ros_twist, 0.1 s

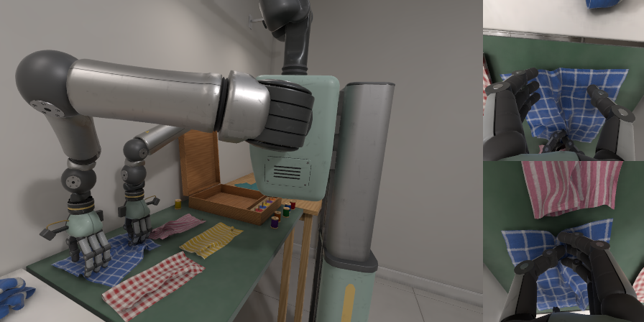R 543 -13 18, -2 1 -100, -96 27 2, 0, tips 0 -6 141, 23 1 142, 0 10 145, -23 2 142. L 573 159 34, -3 1 -100, 97 -24 -3, 78, tips 0 49 145, 23 -47 147, 0 -48 147, -23 -47 147. Base. Camera 41 648 437, 21 -96 -16, -97 -22 5

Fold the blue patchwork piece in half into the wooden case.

right_twist: {linear: {x: 0.000, y: 0.000, z: 0.000}, angular: {x: 0.00, y: 0.00, z: 0.00}}
right_gripper: {position: 0.000}
right_thumb: {thumb_x: 0.000, thumb_y: -0.022, thumb_z: 0.036}
right_index: {index_x: 0.000, index_y: 0.011, index_z: 0.013}
right_middle: {middle_x: 0.000, middle_y: 0.007, middle_z: 0.010}
right_ring: {ring_x: 0.000, ring_y: 0.006, ring_z: 0.014}
left_twist: {linear: {x: -0.006, y: 0.001, z: 0.000}, angular: {x: 0.00, y: 0.00, z: 0.00}}
left_gripper: {position: 0.080}
left_thumb: {thumb_x: 0.000, thumb_y: 0.000, thumb_z: 0.000}
left_index: {index_x: 0.000, index_y: 0.000, index_z: 0.000}
left_middle: {middle_x: 0.000, middle_y: 0.000, middle_z: 0.000}
left_ring: {ring_x: 0.000, ring_y: 0.000, ring_z: 0.000}
cmd_vel: {linear: {x: 0.000, y: 0.000}, angular: {z: 0.00}}
